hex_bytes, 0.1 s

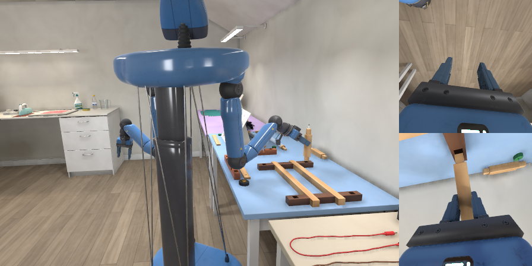R 594 403 1401, 82 57 7, -9 0 100, 29. L -515 516 1604, -18 98 12, -98 -18 1, 60. Base. Camera 1371, -1 23 97, 100 3 0

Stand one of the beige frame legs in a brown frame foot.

8208028117FE80F802FF38008008008008008005C9800800800
